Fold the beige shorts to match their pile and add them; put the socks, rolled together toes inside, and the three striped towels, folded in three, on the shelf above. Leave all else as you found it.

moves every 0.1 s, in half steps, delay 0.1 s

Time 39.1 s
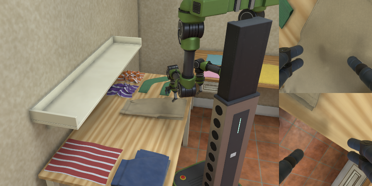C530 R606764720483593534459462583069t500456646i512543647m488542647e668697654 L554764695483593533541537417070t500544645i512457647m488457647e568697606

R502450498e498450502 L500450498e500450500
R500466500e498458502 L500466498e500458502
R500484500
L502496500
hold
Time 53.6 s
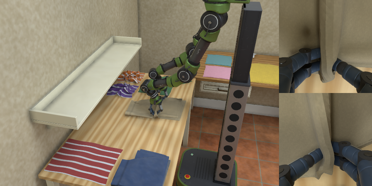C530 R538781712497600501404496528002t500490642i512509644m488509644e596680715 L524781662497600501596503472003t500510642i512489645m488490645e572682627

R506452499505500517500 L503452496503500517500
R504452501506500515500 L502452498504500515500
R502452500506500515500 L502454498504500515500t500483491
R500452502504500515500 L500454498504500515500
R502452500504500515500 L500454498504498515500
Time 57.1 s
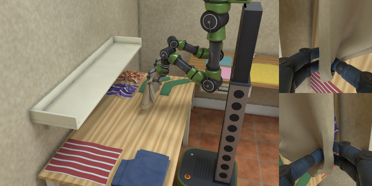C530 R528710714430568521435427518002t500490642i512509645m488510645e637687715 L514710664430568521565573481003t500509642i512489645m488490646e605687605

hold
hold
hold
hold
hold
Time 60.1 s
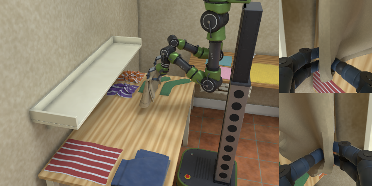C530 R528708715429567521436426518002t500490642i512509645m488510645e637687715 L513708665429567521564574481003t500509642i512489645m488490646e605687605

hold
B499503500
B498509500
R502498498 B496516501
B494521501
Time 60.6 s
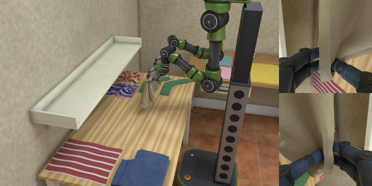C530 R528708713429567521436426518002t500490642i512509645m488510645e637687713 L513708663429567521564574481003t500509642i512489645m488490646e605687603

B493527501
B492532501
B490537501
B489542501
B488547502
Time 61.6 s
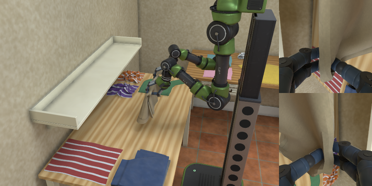C530 R525708663429567520435426517002t500490642i512509645m488510645e634687668 L511708613429567521565574482003t500509642i512489645m488490646e603687557

B483566502
B483567502
B483568502
B482568502
B482568502
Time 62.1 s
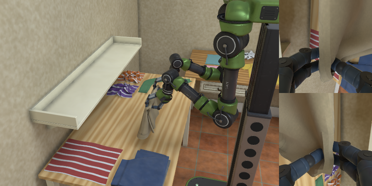C530 R522708620428567520435426517002t500490642i512509645m488510645e631687623 L509708570429567520565574482003t500509642i512489645m488490646e602687512

B482568502
B483567503
B483565503
B484562502
B484560501
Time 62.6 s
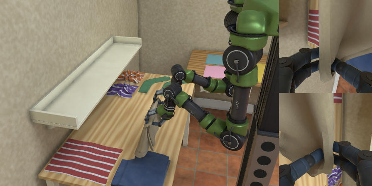C530 R521708585428567519435426516002t500490642i512509645m488510645e630687592 L508708534428567520565574483003t500509642i512489645m488490646e601687481

B485557502
B486553502
B488549502
B489545501
B489540501
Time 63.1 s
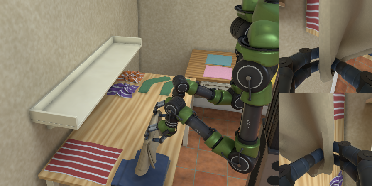C530 R520708553428567519435426516002t500490642i512509645m488510645e629687561 L507708503428567519565574484003t500509642i512489645m488490646e601687450

B490535501
L504496503 B492530501
B494524501
B496518501
B497513501
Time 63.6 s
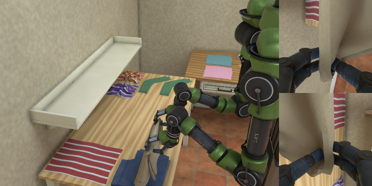C530 R519708535428567518435426515002t500490642i512509645m488510645e628687540 L507708484428567519565574484003t500509642i512489645m488490646e600687429

B498507500
hold
hold
R504498503 L504498503
hold
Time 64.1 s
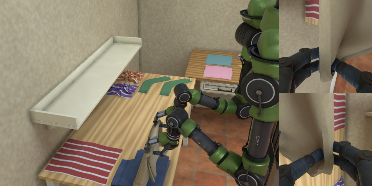C530 R519708534428567518435426516002t500490642i512509645m488510645e628687538 L507708483428567519565574484003t500509642i512489645m488490646e600687427

hold
hold
hold
hold
hold
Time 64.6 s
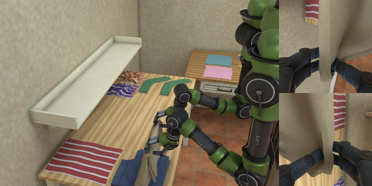C530 R519708533428567518435426516002t500490642i512509645m488510645e628687538 L507708483428567519565574484003t500509642i512489645m488490646e600687427

hold
hold
hold
hold
hold
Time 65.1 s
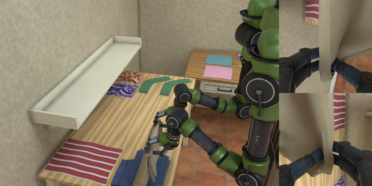C530 R519708533428567518435426516002t500490642i512509645m488510645e628687538 L507708483428567519565574484003t500509642i512489645m488490646e600687427

hold
hold
hold
R486500512500500502500 L484498512500500502500
R468500523501502504500 L466498523501502504500
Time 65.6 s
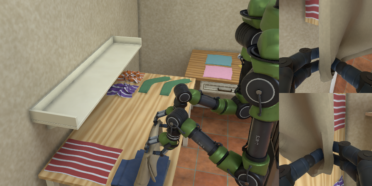C530 R519708534428567518435426516002t500490642i512509645m488510645e627687538 L506708483428567519565574484003t500509642i512489645m488490646e600687428

R455498531501502506500 L451498531501502506500
R450500533501502506500 L449500531501502506500
R450498533501502506500 L448498533501500506500
R455498531503502507500 L451498531503500507500
R455496531503502509500 L451496531503502509500
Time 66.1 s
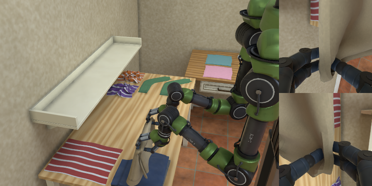C530 R508708540426564520438423516002t500491642i512509645m488510645e621687537 L495708490426564520562577484003t500509642i512489645m488490646e593687433

R455498531 L451496531
R453498531501500506500 L451496531501502508500
R453498531501502506500 L448498533
R453498531503502509500 L448498533503502507500
R453498531503502509500 L448498533503502507500
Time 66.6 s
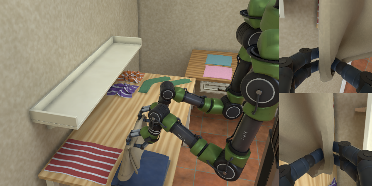C530 R497708547423560521442420516002t500491642i512509645m488510645e613687538 L483708497423560521558580484003t500509642i512489645m488490646e584686439

R455498531 L451498531503502509500
R453496531501502506500 L451496531
R455496531501502506500 L451496531501500506500
R455498529501502508500 L451496529501500506500
R460502522 L458500522503502507500
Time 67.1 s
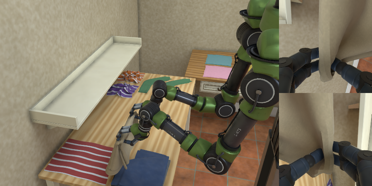C530 R485708555420556523447417516002t500491642i512509645m488510645e603685539 L470708506420556523554583485003t500509642i512489645m488490646e573684447

R467506515503500507500 L465504515503502507500
R472508510 L472508508501500506500
R474508508503500505500 L473508506501500506500
R474508508501500504500 L475508506
R472508508501500504500 L473508506501500504500
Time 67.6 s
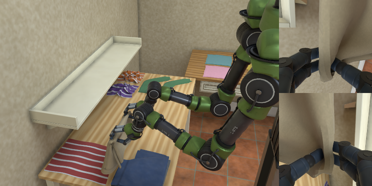C530 R477710558418552524450415514002t500491642i512509645m488510645e599684540 L463710508418552524550585485003t500509642i512489645m488490646e569682449

R472508508501500506500 L472508508501500504500
R475510506 L475510506501500504500
R485516504 L485518504
R496522501 L498524500
R506530499 L505530497
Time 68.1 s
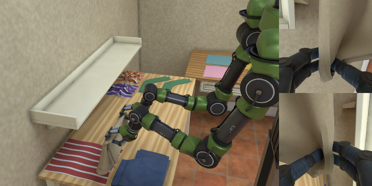C530 R472713560417550524452414514002t500491642i512509645m488510645e595683540 L457713510417550524548586486003t500509642i512489645m488490646e567681451

R510532498 L509530497
R509532497 L509532497
R506532499 L509532497
R506534499 L507534497
R509532497 L509534497
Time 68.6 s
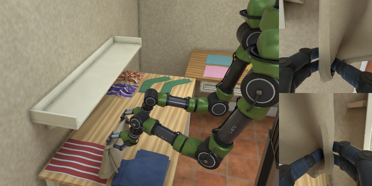C530 R473721559417550524452414514002t500491642i512509645m488510645e597683540 L459720510417550524548586486003t500509642i512489645m488490646e568681450

R515532496 L513530496
R521528495 L519528493
R525528494 L524526491
R526526492 L526526492
R526528492 L526528492
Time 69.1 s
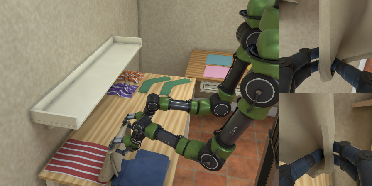C530 R476728559417550524452413514002t500491642i512509645m488510645e600684540 L462727509417550524548587486003t500509642i512489645m488490646e570682448

R524528491 L524528491
R523528493 L524528491
R523526493 L524526491
R517518497 L517518495
Li500517493
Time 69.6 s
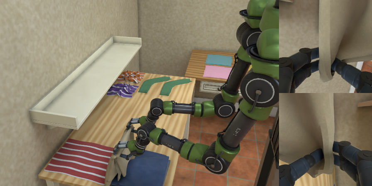C530 R481735557417550524452414514002t500491642i512509645m488510645e606685539 L467734507417550524548587486003t500509642i512489645m488490646e575684446

hold
hold
Lt500483492i500517492m500517492
hold
hold
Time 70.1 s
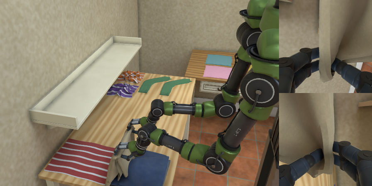C530 R482735557417550524452414514002t500491642i512509645m488510645e606685539 L467735507417550524548586486003t500509642i512489646m488490646e575684446

R511504496 L511504494t500483491
R522510491 L520512491
R528514490 L528516488
R528514490 L528516488
R528516490 L528516488
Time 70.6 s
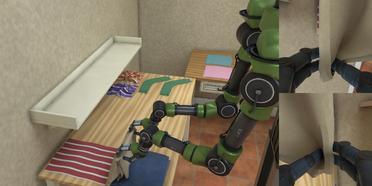C530 R485737556417550524452414514002t500491642i512509645m488510645e608686539 L470737506417550524548586486003t500509642i512489646m488490646e577685444

R528518490502502500500 L528518488
R530516490 L530518488
R532516489 L534518489
R536516489500500502500 L536516489502500502500
R538516490 L536516487
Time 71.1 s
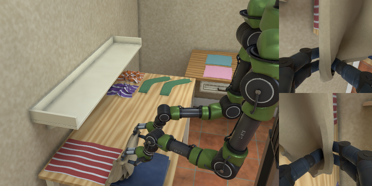C530 R492741553417550525452413514002t500491642i512509645m488510645e615687538 L477742503417550524548587486003t500509642i512489646m488490646e583686440

R538516490 L536516487
R536516489 L536516487
R536516489502500502500 L536516489500500502500
R536516489 L536516489
R538516490 L536516489
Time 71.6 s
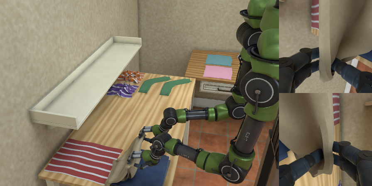C530 R499745551416549525453413514002t500491642i512509645m488510645e621687538 L484745501416549524547587486003t500509642i512489646m488490646e588687437

R538516490 L536516487
R536518491500500502500 L534518489
R532518491 L532518489502500502500
R529520492 L530520490
R528520492 L530520490
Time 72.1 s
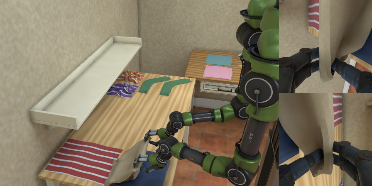C530 R506749549416548525454412514002t500491642i512509645m488510645e629687538 L492749499416548525546588487003t500509642i512489646m488490646e593687433

R529520492 L530520490
R530520490502500502500 L530520490
R530518490 L530520490500500502500
R532520491 L530520490
R529520492 L530518490
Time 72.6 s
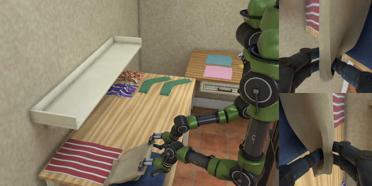C530 R513754547416547525455412513002t500491642i512509645m488510645e635687538 L499755497415548525546588487003t500509642i512489646m488490646e597687429

R529520492 L530518490
R529520492 L530520490
R529518492 L528518490
R519510495500500502500 L519512493
R510504498
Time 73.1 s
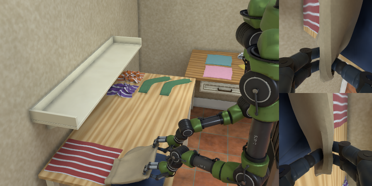C530 R518759546415547525455412513002t500491642i512509645m488510645e638686538 L504759496415547524545588487003t500509642i512489646m488490646e600687426

hold
hold
hold
hold
hold
hold
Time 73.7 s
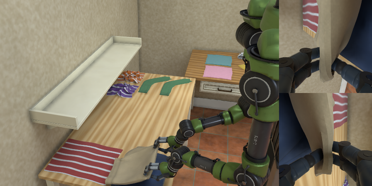C530 R519759545415547525455412513002t500491642i512509645m488510645e639686539 L504759495415547525545588487003t500509642i512489646m488490646e600687426

hold
R504502499 L504500499
R509504497 L507504497502500502500
R510506498 L511508496
R513508496 L513508496
R513508496 L513508496
R512508498 L511508496
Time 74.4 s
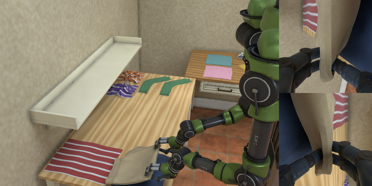C530 R520760545415547525455412513002t500491642i512509645m488510645e639686539 L506760495415547525545589487003t500509642i512489646m488490646e600687425

R512508498 L511508496
R510510498 L511508496
R510508498 L511508496
R510508498502500502500 L511508496500500502500
R512508498 L513508496
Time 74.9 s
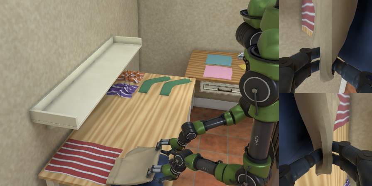C530 R522763544415547525455412513002t500491642i512509645m488510645e641686539 L508763494415546525545589487003t500509642i512489646m488490646e601687424

R514508498 L513508496
R514508498 L513508496
R513508496 L511508496
R513510496 L511508496
R512510498 L511508496502500502500
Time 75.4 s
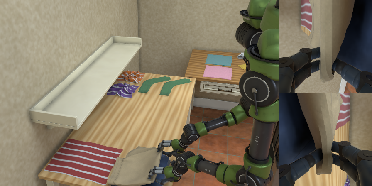C530 R524765544415546525456411513002t500491642i512509645m488510645e642686539 L510765494415546525544589487003t500509642i512489646m488490646e601687424

R512508498 L511508496
R512508498 L513508496
R512508498 L513508496
R510508498 L513510496
R510510498500500502500 L511510496
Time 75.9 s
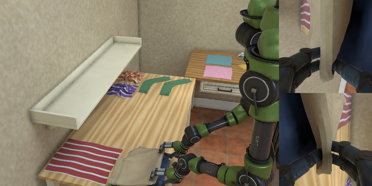C530 R527767543415546525456411513002t500491642i512509645m488510645e642686540 L512767493414545525543589488003t500509642i512489646m488490646e602687423

R510510498 L511510496
R510510498 L511510496
R510508498 L511510496500500502500
R510510498502500500500 L511510496
R510510498 L511510496
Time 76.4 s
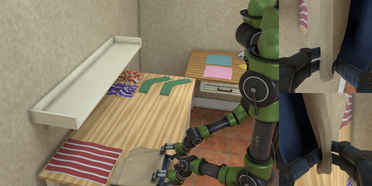C530 R529770543414545525457411513002t500491642i512509645m488510645e643685540 L514770493414544525543590488003t500509642i512489646m488490646e602687422

R510510498 L511510496
R510510498500500502500 L509510495
R510510498 L509510495
R510510498 L509510497502498502500
R510510498 L510510498
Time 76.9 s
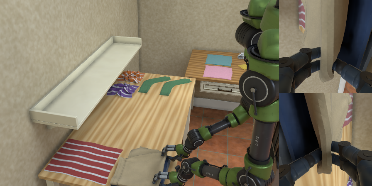C530 R530772542414545525457410513002t500491642i512509645m488510645e643685540 L516772492414544525542590488003t500509642i512489646m488490646e602687422

hold
L507504497500500500500
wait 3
L502498498
R502496500t500514494i500488495m500487495 L500496498t500486493i500515493m500514493
R500494500t500504499i500497499m500497499 L498494500t500496498i500505497m500505497
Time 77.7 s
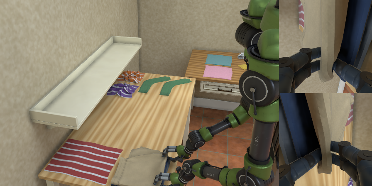C530 R531773542414544525457410513002t500491642i512509645m488510645e643685540 L517773492413543525542590488003t500509642i512489646m488490646e602687422

R498492500t500491503i500509501m500508501 L498492500t500509502i500493500m500493500
R498492500t500490503i500509502m500508501 L498492500t500510503i500493501m500493501
R498490502t500483503i500516502m500516502 L498492500t500517503i500485501m500485501
R498490502t500493501i500507501m500506501 L498490500t500511502i500492501m500491501
R498490500t500491500i500510500m500510500 L498490502t500510500i500490500m500490500
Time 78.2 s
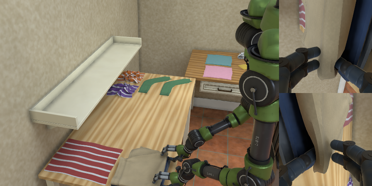C530 R531772542414545525457410513022t500480645i512518646m488518646e643685540 L516772492413543525542590488021t500520645i512482646m488482646e602687422

R498492500t500497500i500503500m500503500 L498492502t500505500i500496500m500496500
R498492500t500492500i500508500m500509500 L496492501t500509500i500492500m500493500
R496492501t500497500i500504500m500504500 L496492501i500495500m500496500
R496492499t500492500i500509500m500508500 L498492500t500512500i500492500m500492500
R498492500m500506500 L498492500t500510500
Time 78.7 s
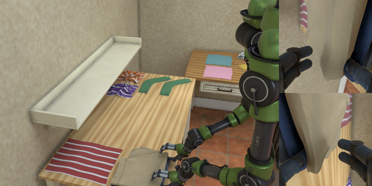C530 R530770542414545525457410513043t500469646i512529647m488529647e644685540 L515770492413543525542590488045t500532645i512470647m488470646e602687422

R500494500 Lt500509500
Ri500502500 Lt500507500
R500498500
Lt500505501
hold
Lt500504501
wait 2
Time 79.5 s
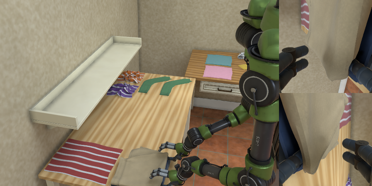C530 R529769542414544525457410513054t500464646i512535647m488535647e644685540 L515769493413543525542590489055t500537646i512465647m488465646e602687422

R500500498 Lt500503500
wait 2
Lt500503501
Lt500502501
hold
R506498499t500492500i500508500m500508500 L507500497t500511500i500492500m500492500
R515498496502500502500 L515500494t500513499
R523498493 L524502491t500514499
R528498492t500496500 L530504490t500513499
R528498492t500496500 L532504489t500513499
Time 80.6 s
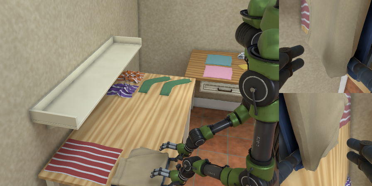C530 R532769542414544526458410512067t500458646i512542647m488542647e645685541 L517769492413543525541590489066t500541645i512458647m488458646e603686420

R528498492500498500500 L530504488498500498500
R528498492t500499500 L528504488t500512499
R526498492 L528500492t500503500
R528496492t500501500 L528498492t500494501
R528494492 L528494492498502498500t500492501
